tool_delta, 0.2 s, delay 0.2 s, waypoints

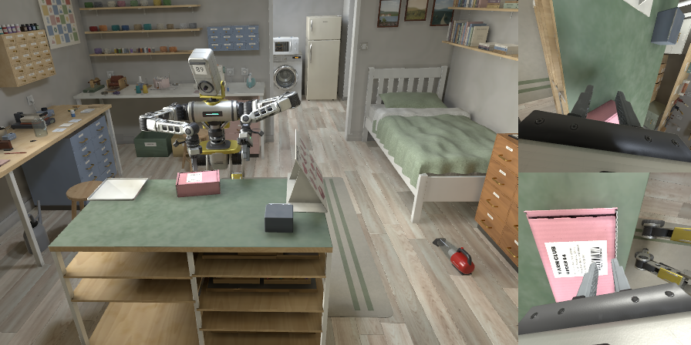R -362 777 1749, -4 100 2, -31 -3 95, 25. L -88 745 1784, 1 79 -61, -22 -60 -77, 41. Base. Camera 1704, -1 42 91, 100 3 0

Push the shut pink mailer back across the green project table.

R495512500506506476506 L518484490509494522500
